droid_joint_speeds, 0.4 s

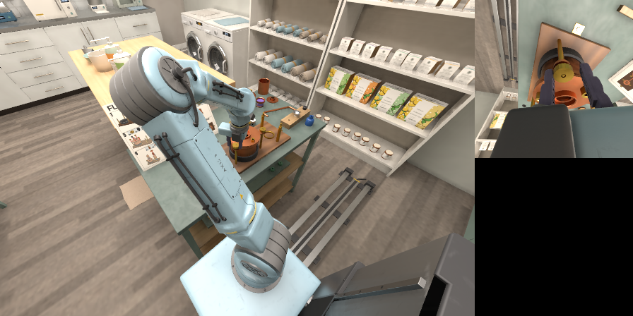R joints -23 34 -74 124 26 62 146, 388 -203 138, 1 0 -100, 86 52 1, 37. Torso joints 418. Base. Camera 0 134 643, 51 -43 -75, -65 -76 0

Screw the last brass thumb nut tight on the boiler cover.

[-0.03, -0.04, -0.05, -0.03, -0.08, 0.05, 0.01, 0.49, 0.000, 0.000, 0.000, 0.000]
